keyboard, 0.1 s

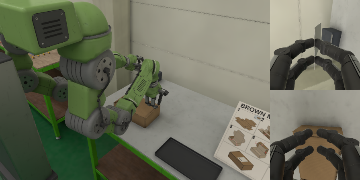R 112 659 882, 16 97 20, -59 26 -77, 6, tips 18 -11 146, 18 11 146, -18 11 146, -18 -11 147. L 39 543 1148, 59 41 70, -26 91 -31, 0, tips 18 4 147, 18 -7 147, -18 -6 146, -18 5 145. Base. Camera 1614, 0 54 84, 100 0 0

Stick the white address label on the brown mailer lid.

L> a3 f10 s19
